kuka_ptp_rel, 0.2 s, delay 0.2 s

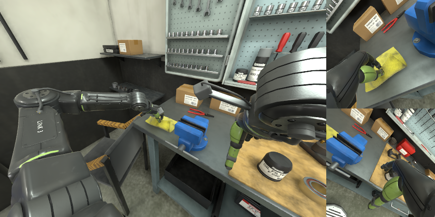R joints 123 15 -82 114 -90 98 -81, 361 23 1142, 0 0 -100, 100 0 0, 96, tips 15 -12 123, 21 106 124, 4 106 125, -13 107 122, -28 104 102. L joints -31 105 27 116 67 -48 50, 482 380 982, 10 1 -99, -99 -5 -10, 0, tips 16 -53 123, 16 -67 125, 6 -45 64, -10 -43 56, -22 -42 51. Torso joints 389. Camera 94 57 1381, 68 51 -52, 60 -80 0

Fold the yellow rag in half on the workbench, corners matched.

; hold
